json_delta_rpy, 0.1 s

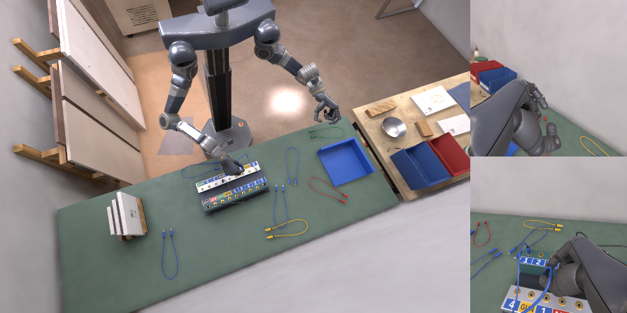R 573 -80 1032, 6 63 -77, 100 -7 2, 0, tips 15 38 125, 16 57 126, 7 44 72, -10 41 64, -22 39 58. L 573 301 1290, 71 -40 -59, -59 -79 -18, 15, tips 17 -26 107, 17 -68 108, 6 -43 74, -10 -40 66, -21 -39 60. Base. Camera 875 -243 2131, -32 13 -94, 34 94 1

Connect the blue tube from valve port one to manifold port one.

{"right": {"position": {"x": -0.1, "y": -2.6, "z": -18.5}, "rotation": {"roll": -1.9, "pitch": 0.4, "yaw": 1.2}}, "left": {"position": {"x": -2.9, "y": 27.5, "z": -0.3}, "rotation": {"roll": -1.5, "pitch": 1.6, "yaw": 4.7}, "grip": 0.16}}
